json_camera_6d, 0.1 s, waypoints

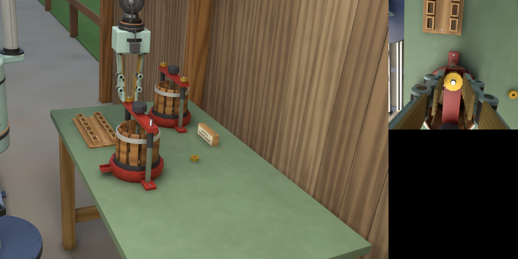R -240 -130 1659, -9 91 40, 91 -8 40, 33. Base. Camera 832, 9 -91 -40
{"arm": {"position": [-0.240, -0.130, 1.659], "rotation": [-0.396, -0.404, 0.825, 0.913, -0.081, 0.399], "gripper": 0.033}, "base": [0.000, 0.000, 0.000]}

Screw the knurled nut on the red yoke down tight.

{"arm": {"position": [-0.239, -0.131, 1.659], "rotation": [0.394, -0.339, 0.854, 0.915, 0.234, -0.329], "gripper": 0.000}, "base": [0.000, 0.000, 0.000]}
